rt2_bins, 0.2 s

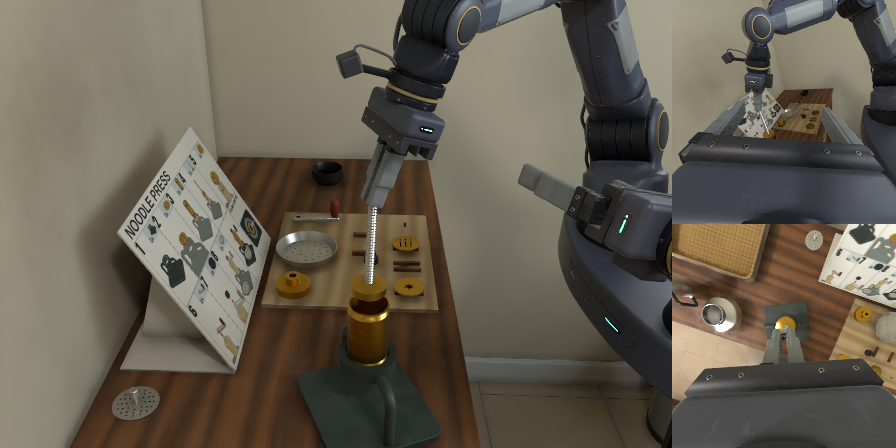R 556 78 369, 33 8 -94, 23 -97 0, 8. L 391 256 458, 27 -96 -7, -92 -24 -31, 110. Base. Camera 690 776 731, -11 -86 -50, -99 12 0

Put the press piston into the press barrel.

0 128 128 122 128 128 128 254 128 128 128 128 128 128 0 128 128 128
